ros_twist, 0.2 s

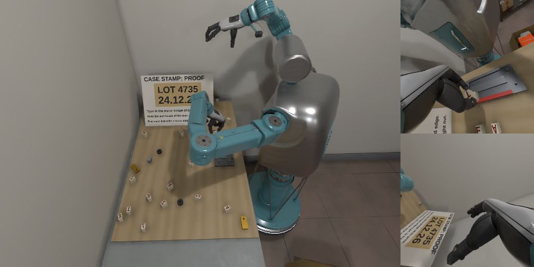R 444 66 523, 44 -12 -89, 76 58 30, 96, tips 15 -12 123, 21 106 124, 4 106 125. L 359 226 140, 9 14 -99, 54 82 17, 9, tips 15 -31 124, 15 -66 125, 6 -44 66. Base. Camera -33 900 925, 41 -57 -72, -82 -57 -1

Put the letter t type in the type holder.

right_twist: {linear: {x: 0.000, y: 0.000, z: 0.000}, angular: {x: 0.00, y: 0.00, z: 0.00}}
right_gripper: {position: 0.096}
right_thumb: {thumb_x: 0.000, thumb_y: 0.000, thumb_z: 0.000}
right_index: {index_x: 0.000, index_y: 0.000, index_z: 0.000}
right_middle: {middle_x: 0.000, middle_y: 0.000, middle_z: 0.000}
left_twist: {linear: {x: -0.037, y: -0.078, z: -0.135}, angular: {x: 0.03, y: -0.03, z: -1.14}}
left_gripper: {position: 0.000}
left_thumb: {thumb_x: 0.000, thumb_y: 0.000, thumb_z: 0.000}
left_index: {index_x: 0.000, index_y: 0.000, index_z: 0.000}
left_middle: {middle_x: 0.000, middle_y: 0.000, middle_z: 0.000}
cmd_vel: {linear: {x: 0.000, y: 0.000}, angular: {z: 0.00}}
